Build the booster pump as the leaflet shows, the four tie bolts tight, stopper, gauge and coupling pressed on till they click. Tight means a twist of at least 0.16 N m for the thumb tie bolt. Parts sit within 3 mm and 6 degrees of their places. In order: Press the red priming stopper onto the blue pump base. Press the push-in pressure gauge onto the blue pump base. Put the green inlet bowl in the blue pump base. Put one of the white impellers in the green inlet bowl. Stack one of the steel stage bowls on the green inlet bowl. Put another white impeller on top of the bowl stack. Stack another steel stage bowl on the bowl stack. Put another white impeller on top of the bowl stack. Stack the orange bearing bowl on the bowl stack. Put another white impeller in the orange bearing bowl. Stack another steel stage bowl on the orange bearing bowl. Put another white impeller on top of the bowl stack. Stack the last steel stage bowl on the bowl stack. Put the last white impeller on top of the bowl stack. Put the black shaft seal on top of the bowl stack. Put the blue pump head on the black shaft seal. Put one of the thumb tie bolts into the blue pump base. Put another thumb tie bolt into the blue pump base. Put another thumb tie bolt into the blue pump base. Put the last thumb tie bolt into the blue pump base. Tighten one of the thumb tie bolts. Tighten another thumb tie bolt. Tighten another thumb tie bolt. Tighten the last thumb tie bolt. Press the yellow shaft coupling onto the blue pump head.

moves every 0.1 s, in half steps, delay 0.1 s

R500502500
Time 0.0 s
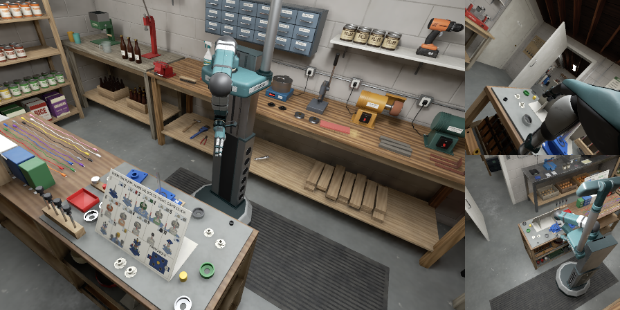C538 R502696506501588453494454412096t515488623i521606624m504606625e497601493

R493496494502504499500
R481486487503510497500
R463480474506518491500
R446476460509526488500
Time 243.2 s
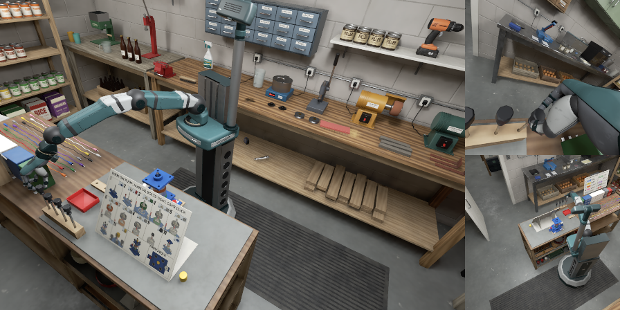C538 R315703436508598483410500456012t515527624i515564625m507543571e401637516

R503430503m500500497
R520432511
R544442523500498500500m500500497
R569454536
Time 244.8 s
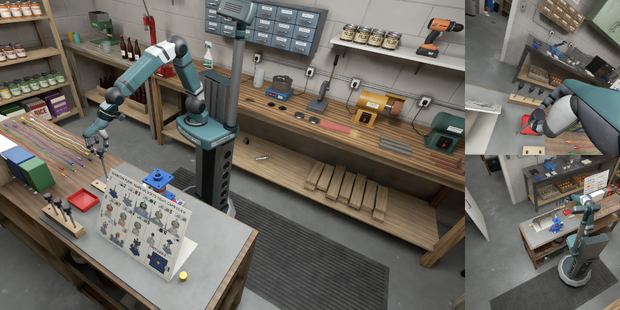C538 R378669460510598485419499441013t515527624i515564625m507545564e444583547

R609472486502478499500
R610472482502478499500
R610470480500478498500
R608472479500478498500
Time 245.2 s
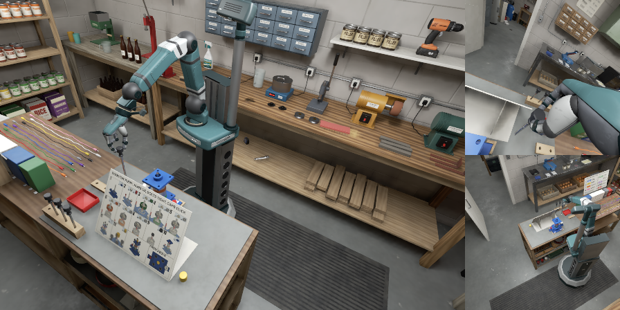C538 R400663458512599488429500429013t515527624i515564625m507545564e455579555

R600476479500478500500
R579486482500482500500
R553498486500488498500
R529504491
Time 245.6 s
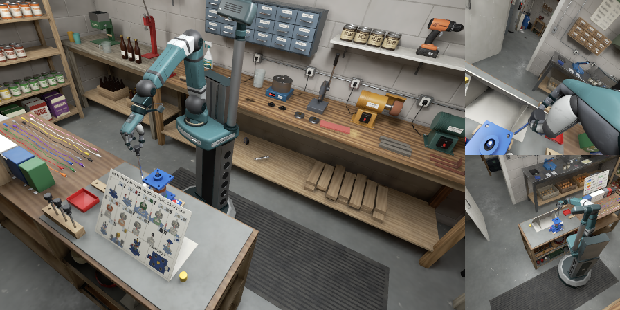C538 R417658455513599490439500420013t515527624i515564625m507545564e460578561

hold
hold
hold
hold
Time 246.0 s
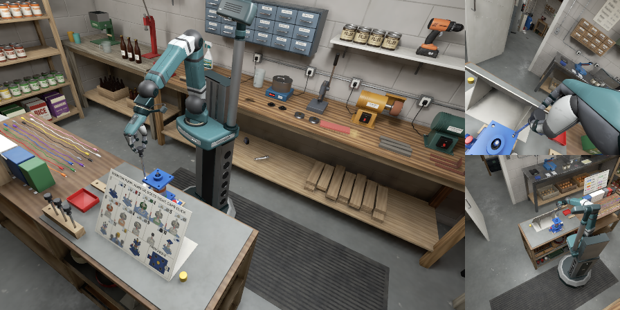C538 R420659455514599490440500420013t515527624i515564625m507545564e460578561

hold
R504502499502498500500
R506504500503494503500
R508508500503492503500
R506512500
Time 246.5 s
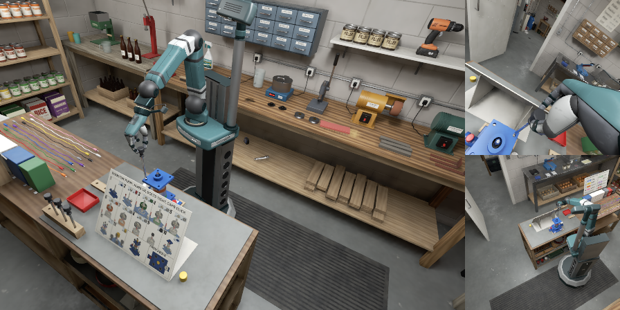C538 R421659454513599492443501418013t515527624i515564625m507545564e460578561

R502512500
R500512500
R500512500
hold
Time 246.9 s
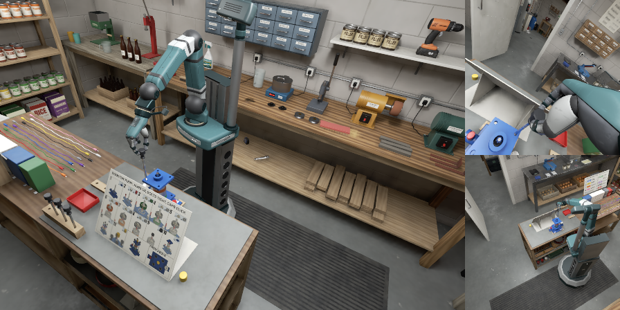C538 R421661454513599493444501417013t515527624i515564625m507545564e460578560

hold
hold
R500520500t500511498i502489497m500501499
R500542500
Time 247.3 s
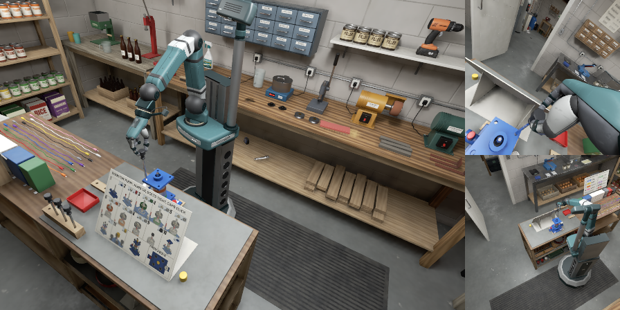C538 R421662454513599493444501417013t515527624i515564625m507545564e460578560

R498564500
R498576500
R500580500
R500578500
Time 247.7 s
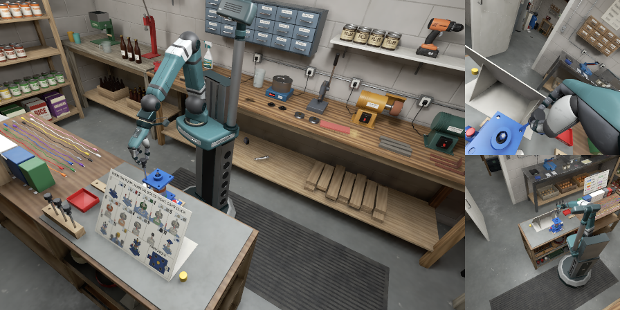C538 R421676454513599493444502417013t514527624i515564625m507546563e458579555

R500570502
R500558502
R500540502
R500522500
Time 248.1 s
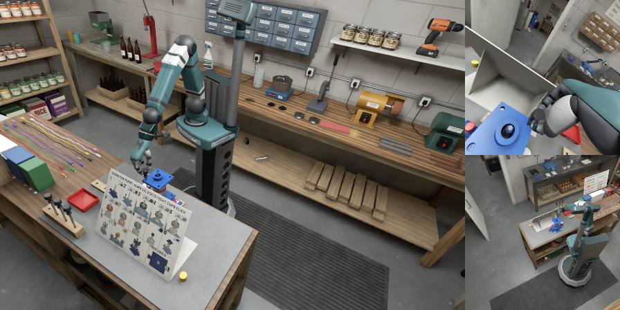C538 R421689454513599493444501417013t514527624i515564625m507546563e454581547

R500514500
R500510500
R500508500
hold
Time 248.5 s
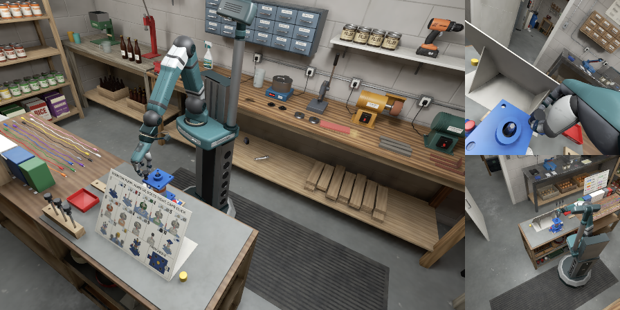C538 R421692454513599493444501417013t514527624i515564625m507546563e453582545

Rt503510497
hold
R500502500
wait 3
Rt502509498i501491497
R500504500t501504499i500496499
Rt500499500i500501500
R500504500t500497500i500503500
Rt500495500i500505500
R500504500t500492500i500509500m500499504
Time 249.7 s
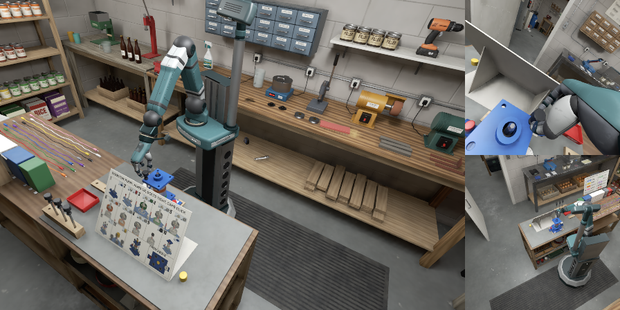C538 R421692454513599493444501417017t514524624i515566625m507546563e453582545

Rt501496500m500498507
Ri500504500m500498507
Rm499500506
R500490500m499500505
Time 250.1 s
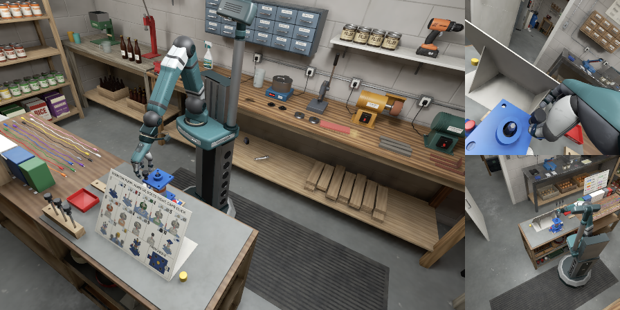C538 R421692454513599493444501417025t515519624i515574625m507543570e453582544

R500478500
R500472502m500500502
R500472502
R500482500
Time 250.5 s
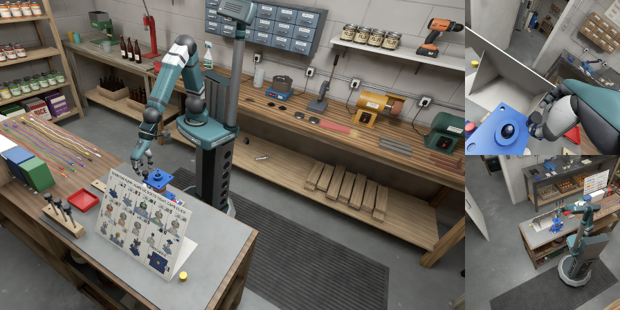C538 R421687455513599493444501417025t515519624i515574625m506543574e454581547

hold
hold
hold
R498480500
R490456498
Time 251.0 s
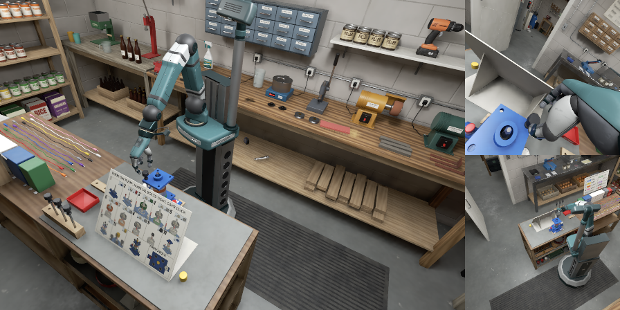C538 R421685454513599493444501417025t515519624i515574625m506543574e455581548

R462450486500506500500
R433456473498512500500
R410472463498516500500
R400482463498516500500
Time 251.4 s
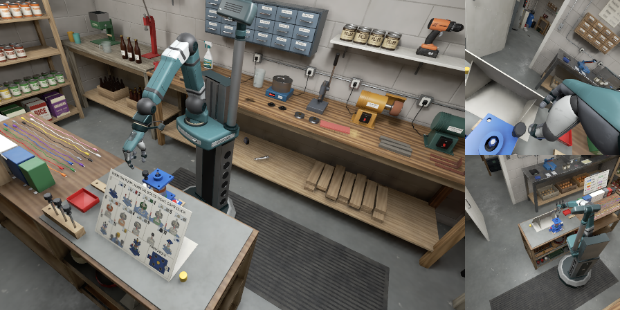C538 R414676451512599492440501420025t515519624i515574625m506543574e454581550

R396490464498516500500
R392496463498516500500
R392508463498516500500
R396518464498514500500
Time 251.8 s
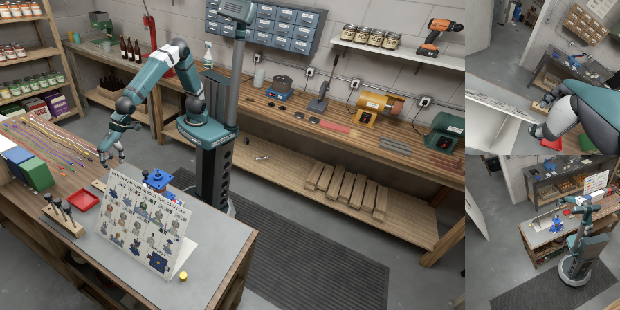C538 R393672443512599490431501428025t515519624i515574625m506543574e446585540

R398528464498512501500
R400538465498512501500
R403548466498512501500
R405556466498510501500
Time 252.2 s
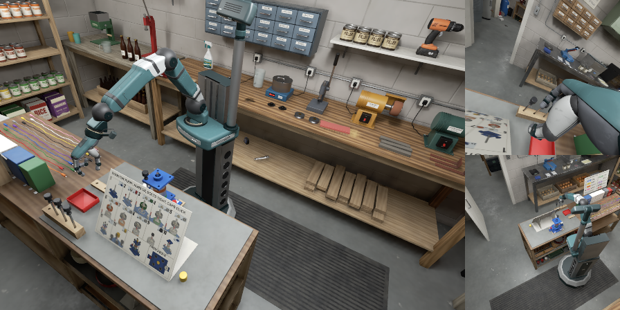C538 R372677434512599488424501435025t515519624i515574625m506543574e434594528

R409560469498510501500
R413564470498510501500
R415562469498508501500
R421560470498508501500
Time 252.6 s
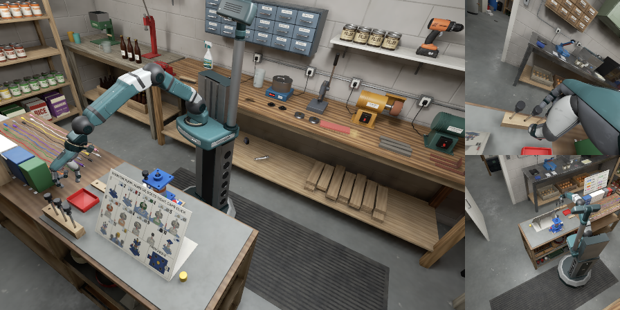C538 R353689427511598487420501440025t515519624i515574625m506543574e421609518

R441554479498506501500
R466544489498504501500
R486524497
hold
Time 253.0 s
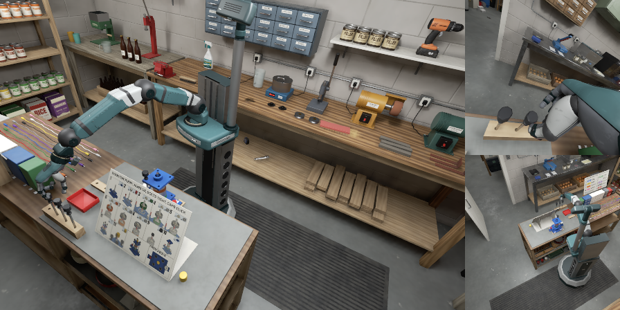C538 R341700422511598485417501444025t515520624i515574625m506543574e413624512

hold
R500516498
R503530495
R504534493
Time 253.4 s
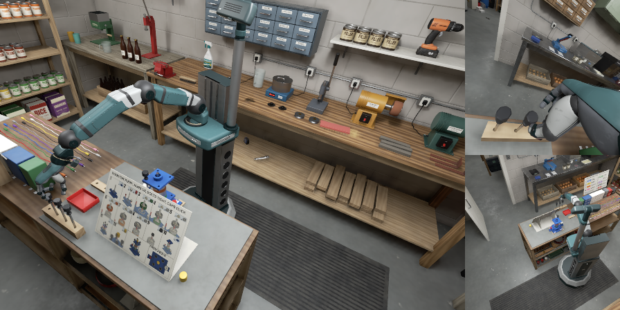C538 R340701422511598485417500444025t515520624i515574625m506543574e413625512

R503528495500498500500
R502518499
hold
hold
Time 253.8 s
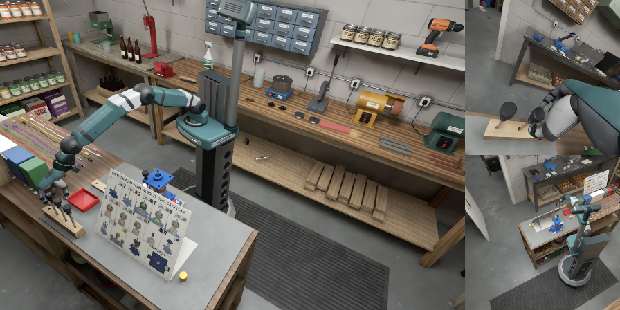C538 R341707421511598485418500443025t515520624i515574625m506543574e412627511

hold
Rt500504500i500495500
hold
Rt500504500i500495500
Rt500503501i500495500
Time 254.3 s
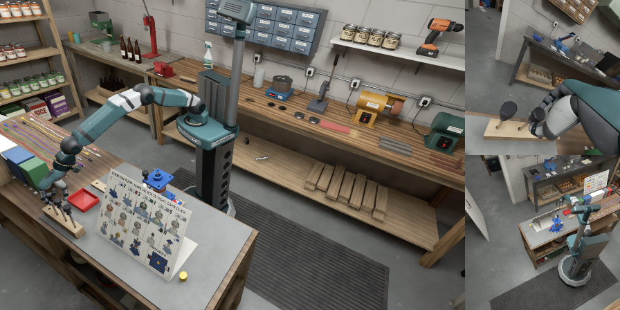C538 R341707421511598485418500443020t515523624i515570625m506543574e412627511

Rt500503501i500495500
Rt500504500i500495500
Rt500505500i500495500
Rt500502499i500498499
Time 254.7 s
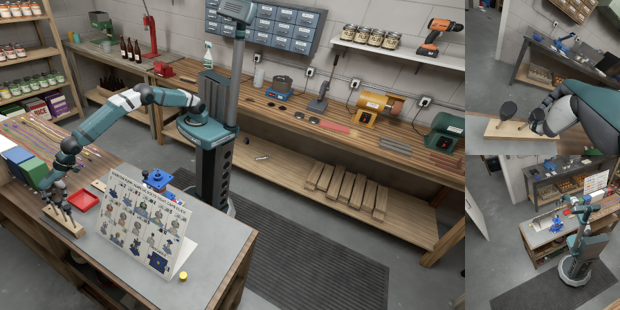C538 R341707421511598485418500443014t515526625i515566626m506543574e412627511

Rt501506498i501494498m500500499
Rt501510497i501491497m500500497
R500488500t501511497i501490497
R500464500m500500497
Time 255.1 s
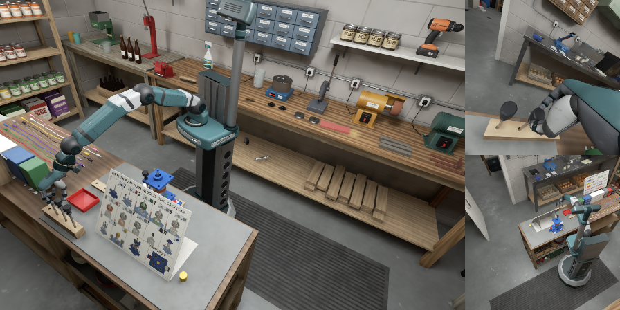C538 R341707421511598485418500443013t515527624i515565625m506544572e412627511

R500442502m500500497
R500430502m500500497
R507428512m500500497
R523434532500500500500
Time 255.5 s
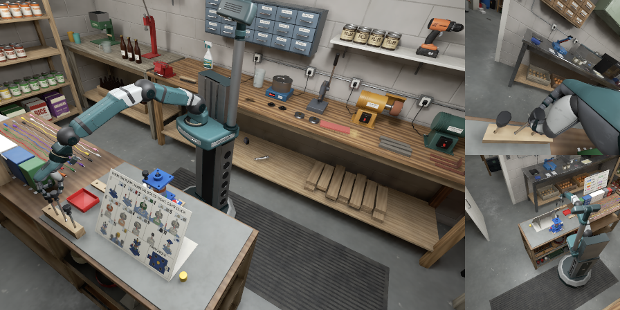C538 R341694421510598485418500443012t515527624i515565625m506544569e413623512

R541446558500502500500t500510498m500500497
R555456577
R561462585m500500497
R563466588502502499500
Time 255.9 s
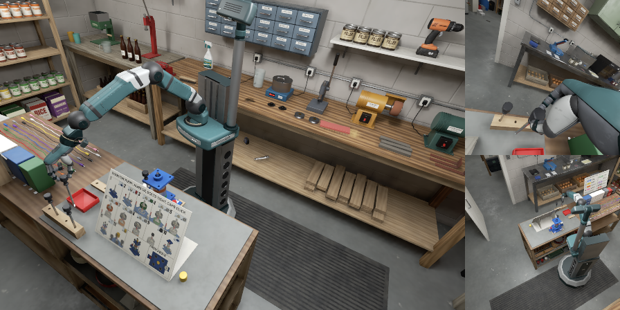C538 R350683434510598484417499444012t515527624i515565625m506544565e421606522

R562466590
R564466590502502499500m500501498
R567466587
R571464581
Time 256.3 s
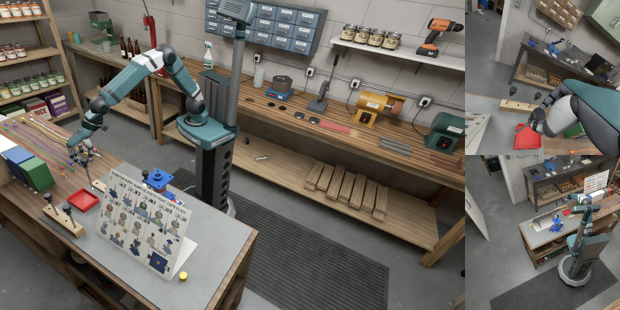C538 R363675453509598484416499445013t515527624i515565625m506544563e434590537

R577462573502498499500
R586462562502494499500
R594462546502490499500
R600460531502488499500
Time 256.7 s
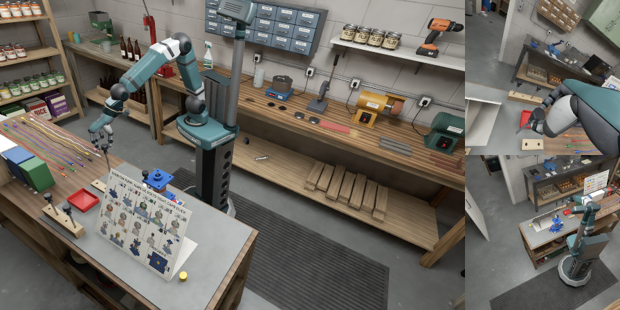C538 R380667468509598485418499443013t515527624i515565625m506545562e449581552

R605460516502484499500
R609462502502480499500
R610462488502476499500
R611464478502474499500
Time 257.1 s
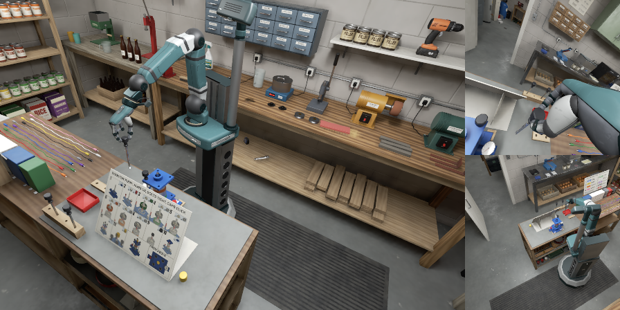C538 R402658471511598487425499433013t515527624i515565625m506545562e462578566

R610466472502472499500
R611466470500472498500
R613466468500472498500
R615466469500470498500
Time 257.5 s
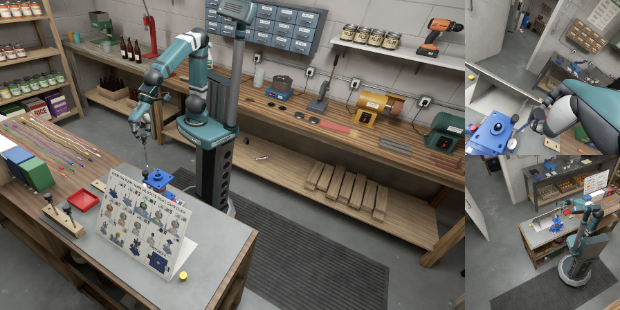C538 R423651466513599490440500420013t515527624i515565625m506545562e466578574

R606488471500472498500
R591530475500478498500
R564556481500484498500
R533558490
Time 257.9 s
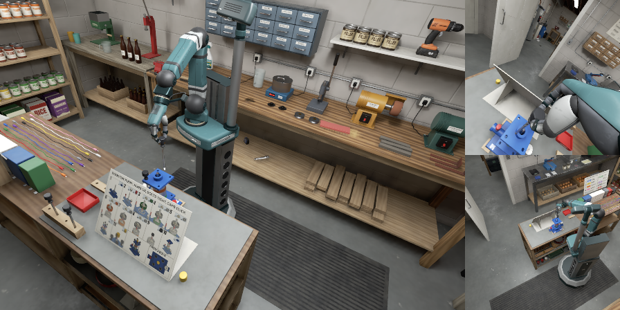C538 R442652462515599493455501411013t515527624i515565625m506545562e465578576

R516544496
hold
R504506499
hold
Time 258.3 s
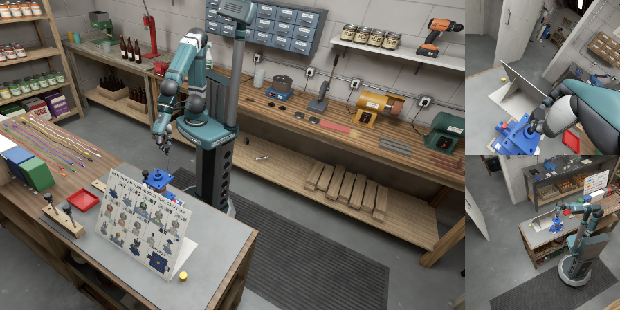C538 R445659461516599494457501410013t515527624i515565625m506545562e464578573

hold
R502504500
R503508503502498500500
R505510503504496501500
R503512503
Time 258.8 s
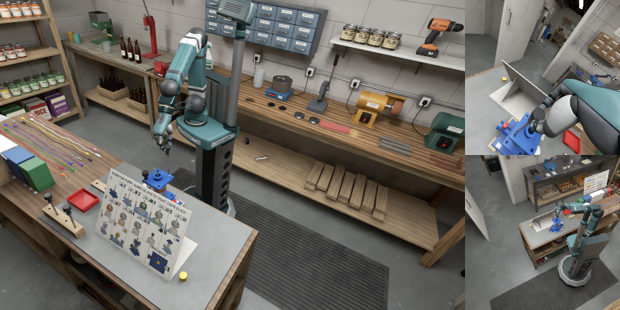C538 R446659461515599495458502409013t515527624i515565625m506545562e464578573

R502512500
R500514500
R500514500
hold
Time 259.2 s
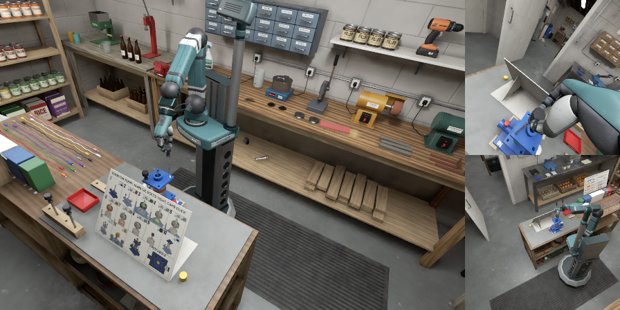C538 R446662462515599496459502409013t515527624i515565625m506545562e464578572

hold
hold
R500522500
R500544500
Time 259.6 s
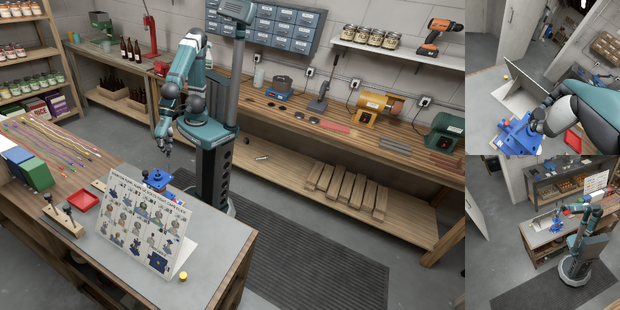C538 R446663462515599495459502409013t515527624i515565625m506545562e464578572

R500562500
R500574500
R500580500
R498580500
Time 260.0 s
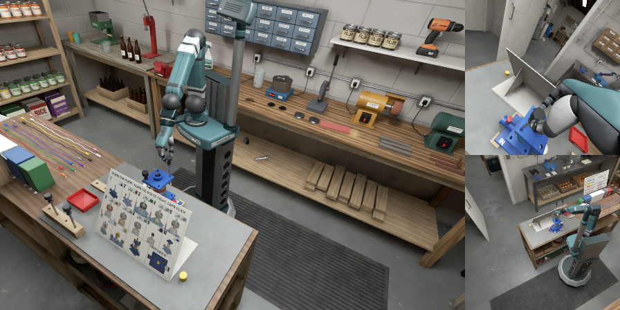C538 R446676462515599496459502409013t515527624i515565625m506545562e463578566

R498570500
R500558502
R500538502
R500524502
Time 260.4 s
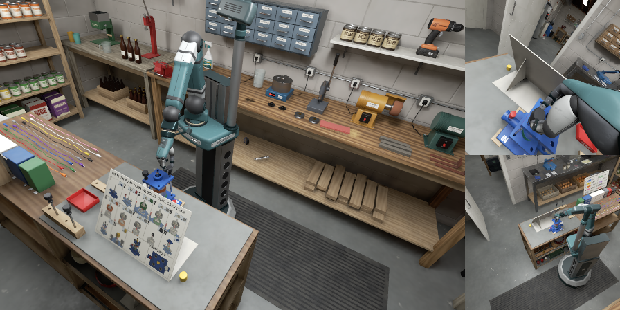C538 R446690462515599496459503409013t515527624i515565625m506545562e461579556

R500514500
R500510500
R500506500t499509498i502489498
R500506500
hold
